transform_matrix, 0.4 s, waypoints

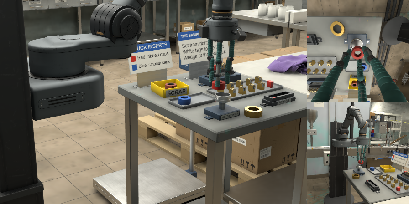R 621 31 116, -1 0 -100, -73 -68 1, 42. Base. Camera -375 -1072 537, 53 79 -32, 83 -56 0
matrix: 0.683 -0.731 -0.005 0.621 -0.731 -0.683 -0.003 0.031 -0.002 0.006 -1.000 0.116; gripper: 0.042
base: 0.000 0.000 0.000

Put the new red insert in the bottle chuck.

matrix: 0.695 -0.719 -0.005 0.627 -0.719 -0.695 -0.003 0.013 -0.002 0.006 -1.000 0.108; gripper: 0.033
